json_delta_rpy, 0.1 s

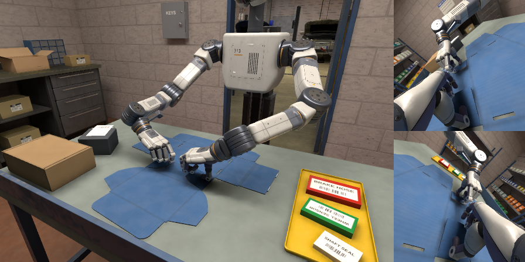R 665 -66 14, 4 25 -97, 16 95 26, 30, tips 17 15 107, 16 77 107, 6 44 74, -10 40 67, -22 39 60. L 663 57 13, 4 -25 -97, -17 95 -26, 30, tips 17 -15 107, 16 -76 107, 6 -44 74, -10 -40 66, -21 -39 59. Base. Camera 1185 427 450, -76 -52 -40, -56 83 -1

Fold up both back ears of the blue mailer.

{"right": {"thumb": {"thumb_x": -0.6, "thumb_y": 1.2, "thumb_z": -0.4}}, "left": {"thumb": {"thumb_x": -0.7, "thumb_y": -1.1, "thumb_z": -0.4}}}
